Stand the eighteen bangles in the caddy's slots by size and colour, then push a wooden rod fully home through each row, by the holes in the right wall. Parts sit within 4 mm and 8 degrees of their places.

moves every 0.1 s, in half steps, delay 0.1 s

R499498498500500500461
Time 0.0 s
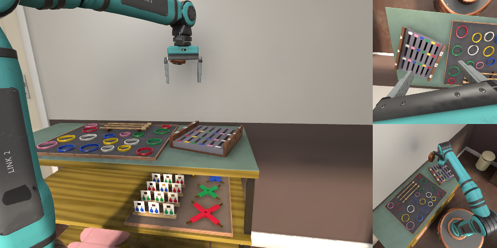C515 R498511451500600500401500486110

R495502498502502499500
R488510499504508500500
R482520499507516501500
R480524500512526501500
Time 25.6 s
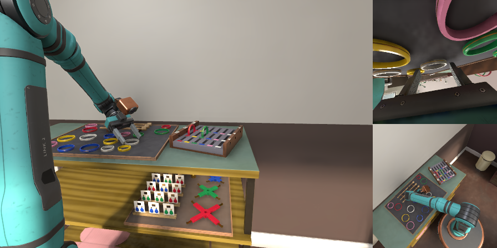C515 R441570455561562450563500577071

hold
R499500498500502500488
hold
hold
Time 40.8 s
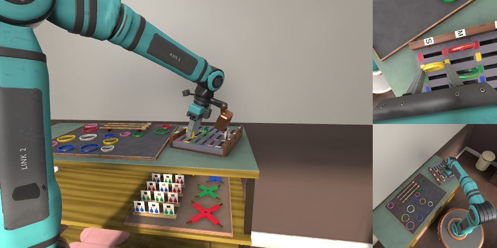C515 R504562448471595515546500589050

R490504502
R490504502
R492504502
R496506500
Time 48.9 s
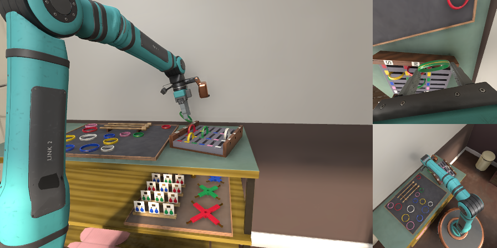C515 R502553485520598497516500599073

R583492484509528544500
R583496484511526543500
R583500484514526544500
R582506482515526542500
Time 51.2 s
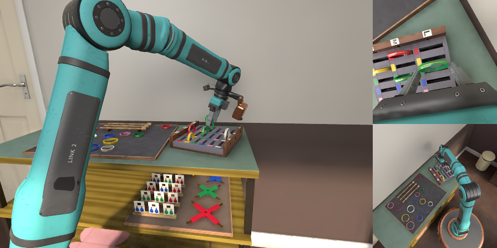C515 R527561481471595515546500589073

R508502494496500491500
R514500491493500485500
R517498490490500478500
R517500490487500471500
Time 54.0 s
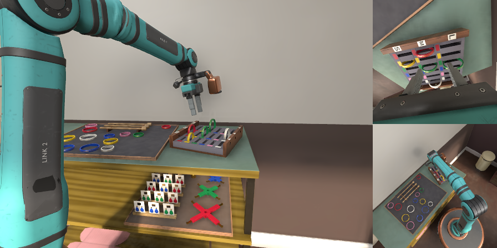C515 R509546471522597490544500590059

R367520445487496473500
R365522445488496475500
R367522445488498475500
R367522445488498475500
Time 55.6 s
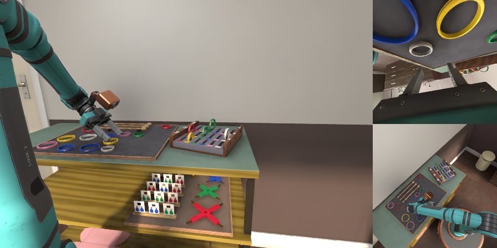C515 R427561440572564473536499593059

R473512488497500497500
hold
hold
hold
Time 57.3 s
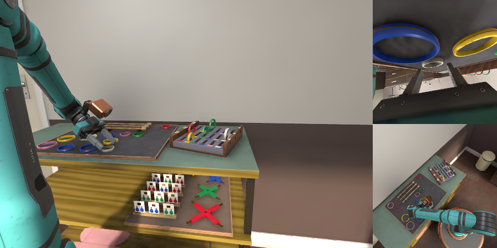C515 R422569439574561471536500593059

R501504497
hold
R499500498500502500488
hold
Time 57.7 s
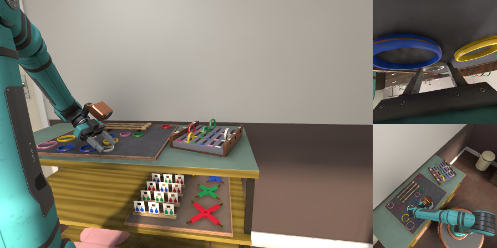C515 R422571438574561471536500593059

hold
hold
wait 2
R510484498502500504500
R523468498503500507500
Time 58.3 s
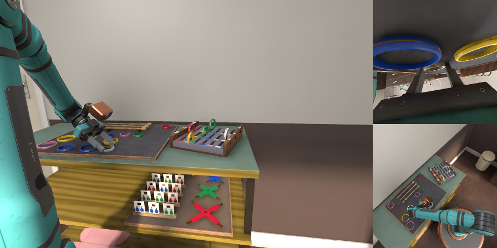C515 R422571438573561471537500593050

R551456496508500516500
R579452495509502524500
R605458494512502532500
R622464492514502535500
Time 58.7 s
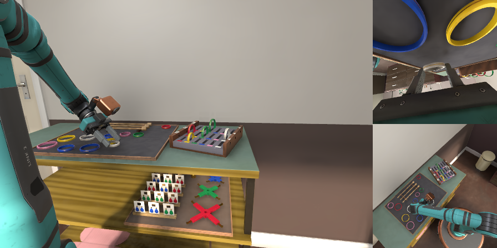C515 R430565438567569472538500593050

R631474493517502536500
R633478492518504538500
R634482494517504536500
R632482494517504536500
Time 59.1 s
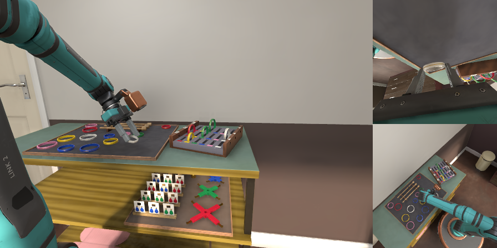C515 R450561437551583478539501592050

R632484494517502536500
R632486494517502536500
R634486494519502536500
R635486493519504536500
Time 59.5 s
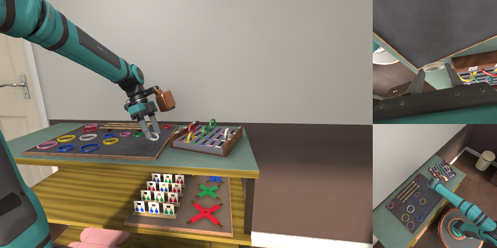C515 R471559436532594485541501591050

R638484494519504537500
R640484493518504538500
R644484493518504540500
R644486493520504539500
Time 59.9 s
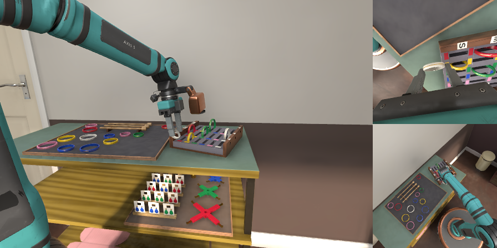C515 R492557435511599494543501590050

R646488492520504539500
R644490493520504539500
R640498493519504537500
R627510494518504534500
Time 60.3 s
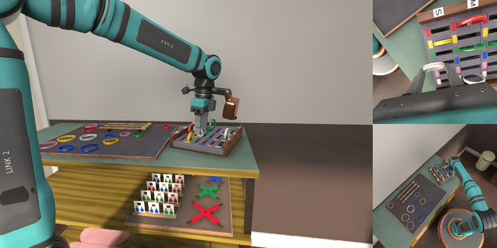C515 R515555434489599505545500590050

R605524494516502530500
R573534495512502521500
R542534496507500515500
R519524498
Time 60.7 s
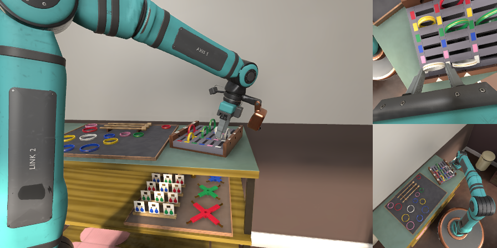C515 R532559433473595514546500589050

hold
hold
hold
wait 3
R497496497
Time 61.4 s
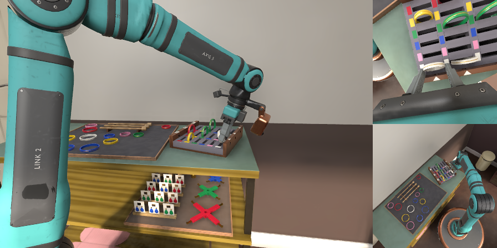C515 R533562433471595514546500589050

hold
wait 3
R497500499
R494502501502502499500
R492504502
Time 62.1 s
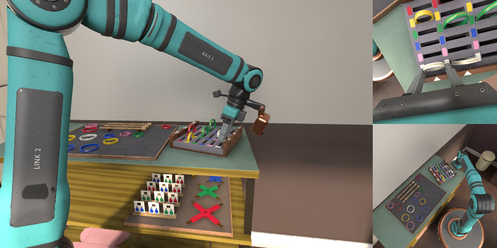C515 R533562433471595514546500589050

R490504502
R489504501
R490506502
R491506500
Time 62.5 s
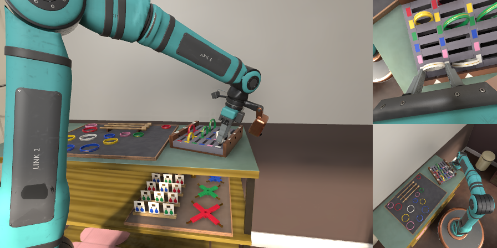C515 R532563434472595515546500589050

R496506500
R503504497497500495500
R508502494494500487500
R512500492490500478500
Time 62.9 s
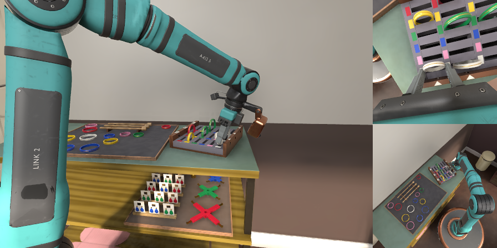C515 R531564434473595514546500589050

R513500490487500471500
R510502493486500469500
R506506495487500473500
R503510497487500477500
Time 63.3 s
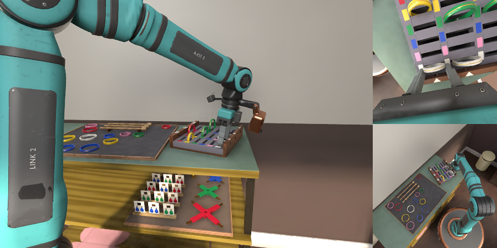C515 R533565433486599508546499589050

R501514497488500479500
R501512497491500480500
R499508498493500485500
hold
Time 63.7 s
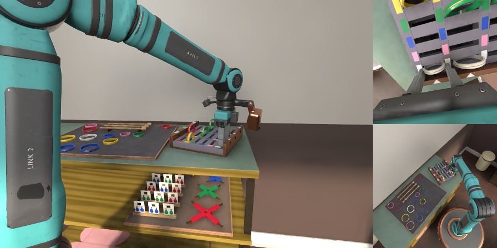C515 R534567433498600501546500589050

hold
hold
hold
R499498498500500500507
hold
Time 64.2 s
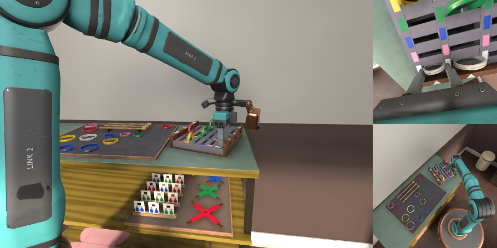C515 R534568433500600500546500589050

hold
hold
R497490497499500498500
R490474498498500496500
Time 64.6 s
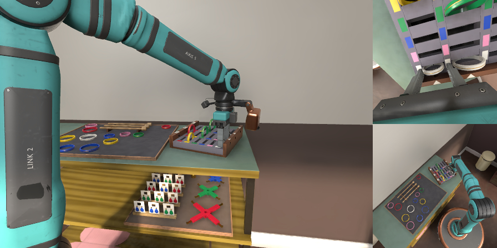C515 R534568433500600500546500589057

R477456502497500493500
R451444507494500487500
R421444514492500482500
R394456522489500476500
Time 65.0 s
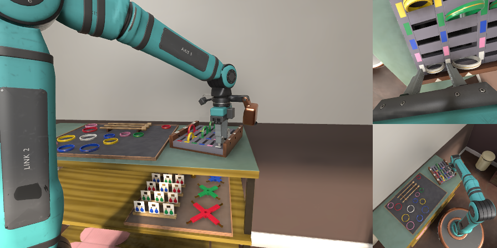C515 R531563433503600498546500589057

R376468526488500475500
R368482528488500475500
R363492528488500475500
R363496528488500475500
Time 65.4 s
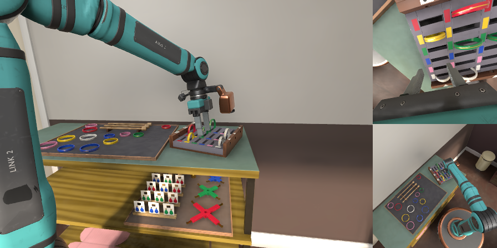C515 R513557437516598492546500589057

R361498529486500475514
R363500528486500475500
R360500527486500475500
R361502529487500473500
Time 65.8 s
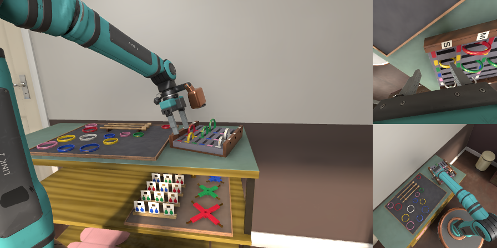C515 R492557442530594485546500589071

R361502529486500474500
R361502529486500475500
R361502529486500475500
R361500529486500475500
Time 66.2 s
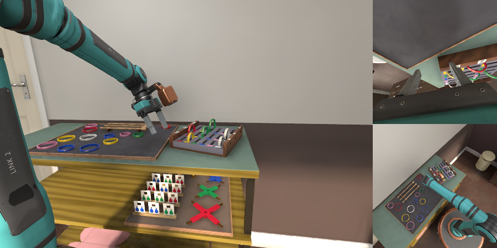C515 R470557447544587478546499589071

R359502528486500475500
R359502529486500475500
R361504529486500475500
R361506529486500475500
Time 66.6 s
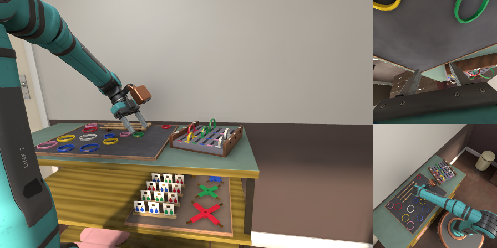C515 R448558452556578472546499589071

R368510528486502475500
R377514526487502477500
R399522520490502483500
R427526514491500489500
